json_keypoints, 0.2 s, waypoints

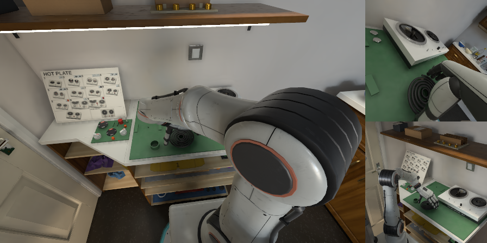R 482 102 46, -1 0 -100, 43 -90 0, 136, tips 21 -20 173, 30 152 175, 6 154 176, -17 154 171, -39 150 144. Base. Head -7 46. Camera 21 147 631, 69 -8 -72, -12 -99 0
{"arm": {"points": [483.2, 102.4, 166.0, 448.7, 172.5, 45.9, 516.1, 31.4, 46.0], "thumb": [21.3, -19.8, 173.5], "index": [29.7, 152.2, 175.2], "middle": [5.9, 153.6, 175.8], "ring": [-17.4, 153.9, 170.7], "little": [-39.4, 150.1, 143.9]}, "base": [0.0, 0.0, 0.000], "head": [-0.120, 0.800]}

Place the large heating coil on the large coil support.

{"arm": {"points": [483.1, 102.4, 166.1, 451.3, 167.0, 46.1, 513.4, 36.9, 46.2], "thumb": [21.3, -6.8, 176.5], "index": [29.7, 140.2, 178.2], "middle": [5.9, 140.6, 177.8], "ring": [-17.4, 140.9, 172.7], "little": [-39.4, 139.1, 149.9]}}
